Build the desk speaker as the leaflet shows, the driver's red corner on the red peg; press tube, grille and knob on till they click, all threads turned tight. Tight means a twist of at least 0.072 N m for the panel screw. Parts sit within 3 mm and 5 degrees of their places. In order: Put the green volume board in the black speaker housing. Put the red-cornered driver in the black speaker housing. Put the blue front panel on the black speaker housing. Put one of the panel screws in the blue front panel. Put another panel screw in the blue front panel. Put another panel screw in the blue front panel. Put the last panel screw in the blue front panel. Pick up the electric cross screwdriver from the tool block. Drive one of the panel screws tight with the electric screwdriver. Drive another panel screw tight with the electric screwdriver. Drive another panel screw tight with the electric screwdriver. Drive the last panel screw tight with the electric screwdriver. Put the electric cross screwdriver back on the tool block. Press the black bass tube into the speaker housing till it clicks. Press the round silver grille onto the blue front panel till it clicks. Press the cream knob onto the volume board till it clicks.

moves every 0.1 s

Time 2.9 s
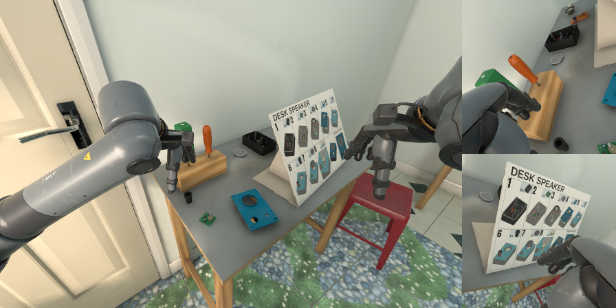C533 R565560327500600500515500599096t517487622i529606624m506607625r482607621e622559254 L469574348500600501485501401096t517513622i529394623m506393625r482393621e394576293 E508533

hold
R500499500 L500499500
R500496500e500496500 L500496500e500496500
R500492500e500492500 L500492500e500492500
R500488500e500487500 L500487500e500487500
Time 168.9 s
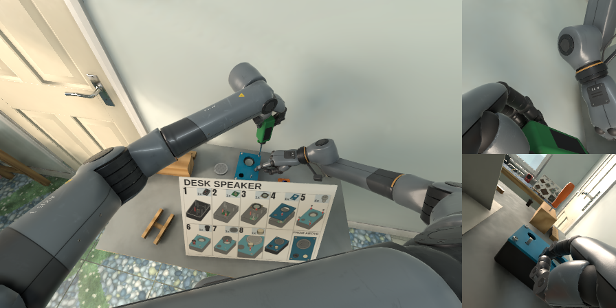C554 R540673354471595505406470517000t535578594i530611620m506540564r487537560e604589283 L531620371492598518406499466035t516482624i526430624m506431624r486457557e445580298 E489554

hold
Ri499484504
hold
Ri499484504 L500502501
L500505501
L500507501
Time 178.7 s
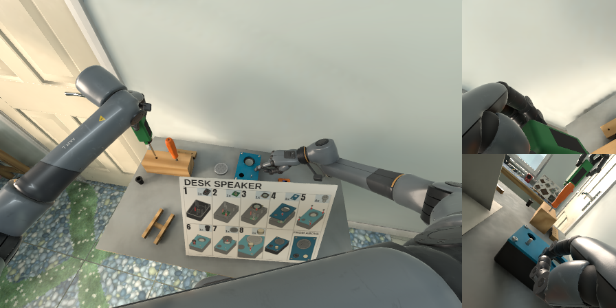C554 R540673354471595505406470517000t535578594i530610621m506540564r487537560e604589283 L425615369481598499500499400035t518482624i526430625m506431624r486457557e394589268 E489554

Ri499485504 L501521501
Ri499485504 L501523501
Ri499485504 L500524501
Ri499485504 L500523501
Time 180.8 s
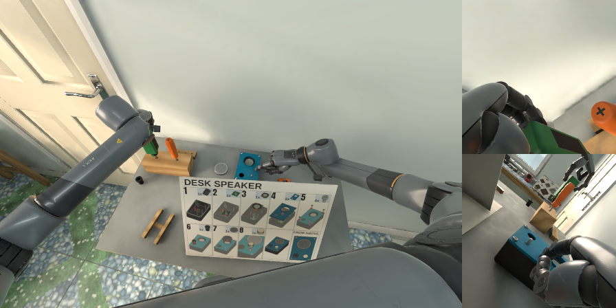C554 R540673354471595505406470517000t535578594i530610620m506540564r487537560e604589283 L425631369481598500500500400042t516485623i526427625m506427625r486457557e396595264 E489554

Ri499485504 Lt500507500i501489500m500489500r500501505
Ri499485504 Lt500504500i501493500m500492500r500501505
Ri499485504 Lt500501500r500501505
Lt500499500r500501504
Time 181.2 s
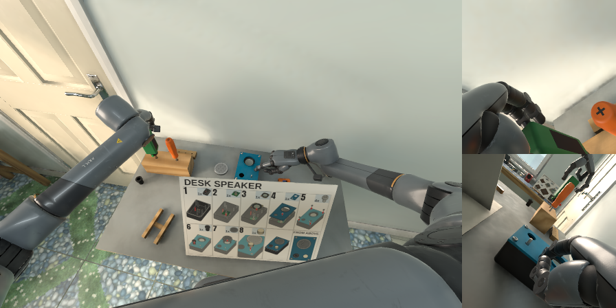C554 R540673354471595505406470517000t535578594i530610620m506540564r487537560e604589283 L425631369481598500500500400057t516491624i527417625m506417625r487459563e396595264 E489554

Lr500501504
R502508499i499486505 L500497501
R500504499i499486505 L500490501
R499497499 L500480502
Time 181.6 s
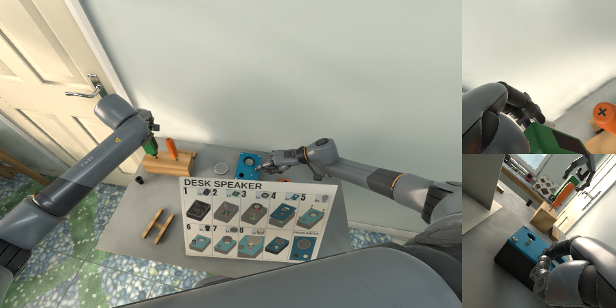C554 R540673353471596505406471517000t535578594i529608622m506540564r487537560e605588283 L425629369481598500500500400056t516490624i527417625m506417625r487460567e395594264 E489554

R500491499 L500472502e494489506
R502485499i500491502 L500468501
R504481499i500496500 L500469500
R504481499i501508497 L501478499
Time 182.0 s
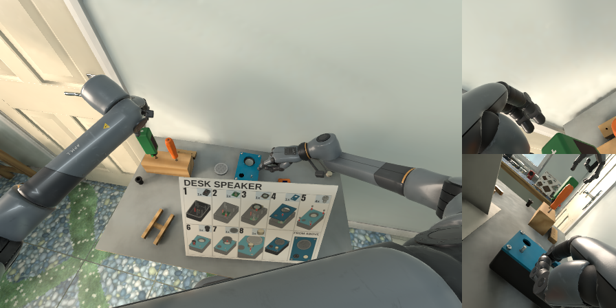C554 R541667353474597505405474518000t535578594i528596625m506540564r487537560e608583282 L425617368481598500500500400056t516490624i527417625m506417625r487460567e393590266 E489554

R505485499i501512496 L500489499
R504491499i501511497 L500498500
hold
R500499500
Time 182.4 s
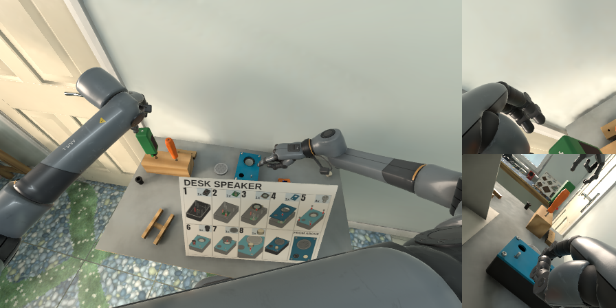C554 R542662352475597505405474518000t535578594i529609621m506540564r487537560e610580281 L425614368481598499500499400056t516490624i527417625m506417625r487460567e393589267 E489554

hold
hold
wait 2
L499500499
L499499498
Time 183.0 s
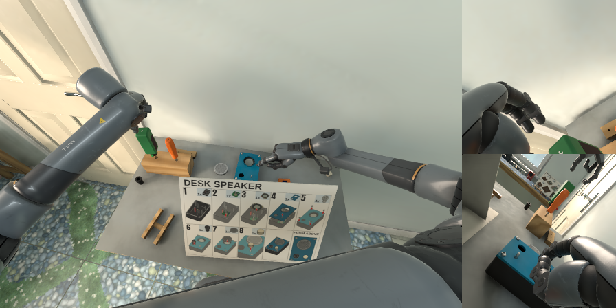C554 R542662352475597505405474518000t535578594i529610621m506540564r487537560e610580281 L425614368481598499500499400056t516490624i527417625m506417625r487460567e393589266 E489554

hold
hold
hold
R504490502500503499500 L491498489t500497500i500503500m500503500
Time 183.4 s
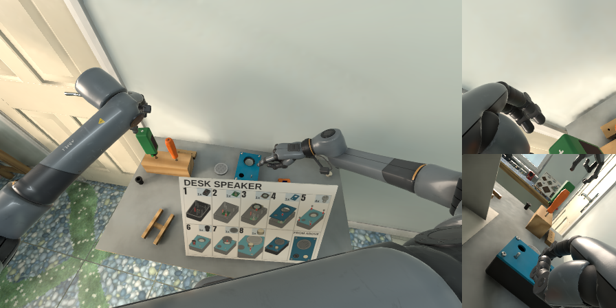C554 R542662352475597505405474518000t535578594i529610621m506540564r487537560e610580281 L425614368481598500500499400056t516490624i527417625m506417625r487460567e393589266 E489554

R509479505499506497500 L481495476500499499500t500491500i499508500m500509500
R511474506499510495500 L472493465500494498500t500496500i500502500m500502500
R511475506499513494500 L469497461500488496500t501484498i499507499m500507498r500500498
R512476507498514493500 L472513465501485495500t500498500i500504500m500504500r500501500
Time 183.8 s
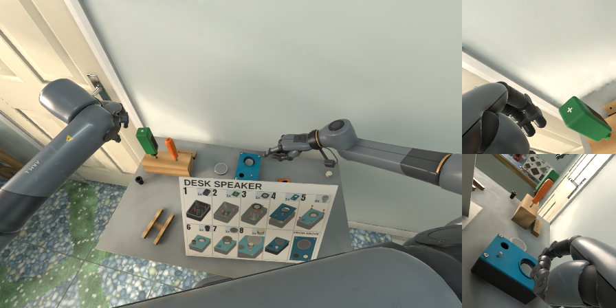C554 R548652355483598506407482534000t535578594i529610621m506540564r487537560e615570280 L413613354485599498511500401036t517478623i526425624m506425624r487460566e386589254 E489554

R513477508497515493500 L478531473501485495500t500497500i500505500m500505500r500500501
R513478509496515493500 L487545485500485496500t501492499i500505500m500504500r500499500
R512478509496514493500 L494551494500485496500t502476494i499512498m500511497r500500497e511517487
R512478509496514494500 L499553499501485496500t500499500i500502500m500501500r500501500e514519492
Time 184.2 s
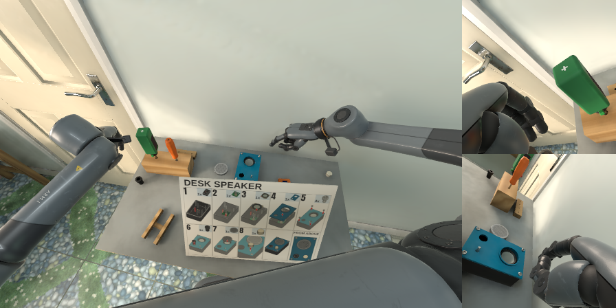C554 R553642358495600503416494553000t535578594i529610621m506540564r487537560e617556281 L408632347492600497533499406014t518464620i525434624m506434623r487460565e387596242 E489554

R513478508496514494500 L500554500502485496500t499510502i500496501m500496501r500500501e517521494
R512480507498509496500 L500554499502485496500e519521495
R510483506499504498500 L500552499503486497500e520519496
R506490503 L500547499503489498500e518516497
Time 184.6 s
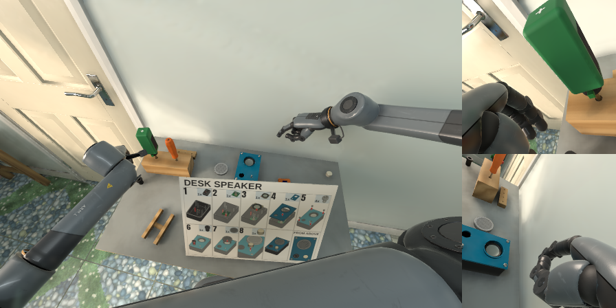C554 R558634361500600500422500563000t535578594i529610621m506540564r487537560e618547281 L408655348499600499552500415033t517478623i526428625m506428624r487460566e395604240 E489554

R502496501499501500500 L501540499502492498500e515513498
R500500500 L500532499e510508500
L500524500
L500513500
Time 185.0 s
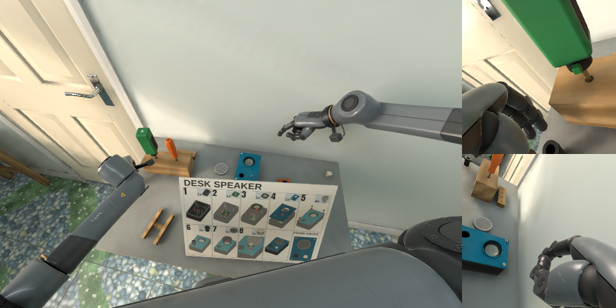C554 R558634361500600500423500564000t535578594i529610621m506540564r487537560e618546281 L408667347500600500556500417034t517478624i526428625m506428624r487460567e400608239 E489554

hold
L500500500500499500500
L500499500
hold
hold
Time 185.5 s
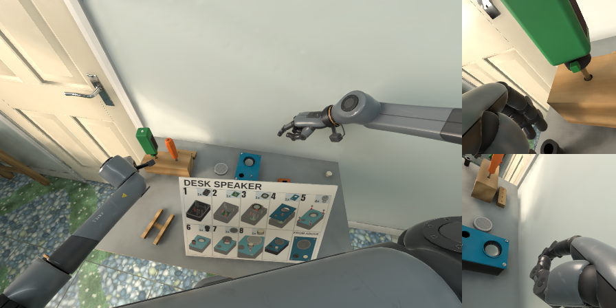C554 R558634361500600500423500563000t535578594i529610621m506540564r487537560e618546281 L408667347500600500557500418034t517478624i526428625m506428624r487460567e400608239 E489554

hold
L499506499
L499513499501500500500
L500515499
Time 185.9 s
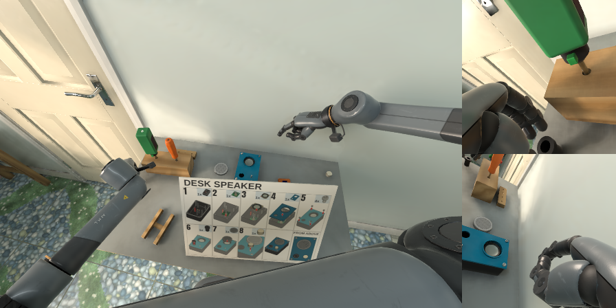C554 R558634361500600500423500563000t535578594i529610621m506540564r487537560e618546281 L408671347500600500557500418034t517478624i526428625m506428624r487460567e401609239 E489554

L500512500
L500507500
hold
hold
Lt500496500i500504500m500503500
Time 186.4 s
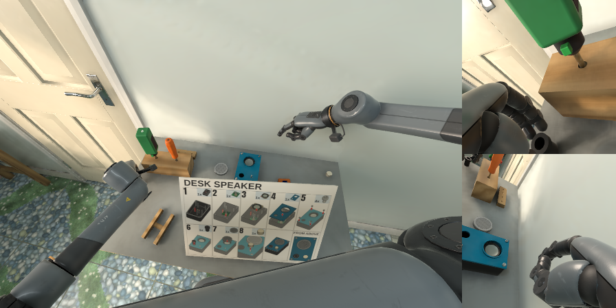C554 R558634361500600500423500563000t535578594i529610621m506540564r487537560e618546281 L408673347500600501557500418033t517478624i526428625m506428624r487460567e402609239 E489554

Lt500494500i499506500m500505500
Lt500494500i499506500m500505500
Lt500495500i499507500m500505500
Lt500496500i499507500m500505500
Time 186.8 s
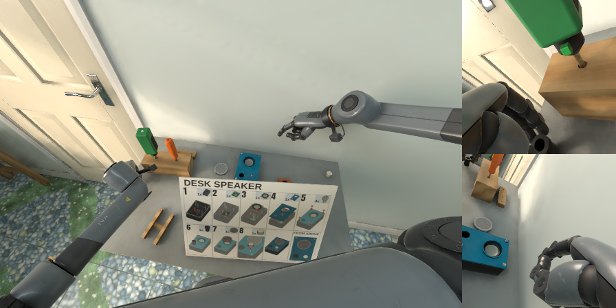C554 R558634361500600500423500563000t535578594i529610621m506540564r487537560e618546281 L408673347500600501557500418021t516472624i525435625m506434625r487460567e402609239 E489554

Lt500501500i500502499m500505500
Lm500505500
Lt501498499i500504499m500500499
Lt501490498i499506499m500501499r500500499
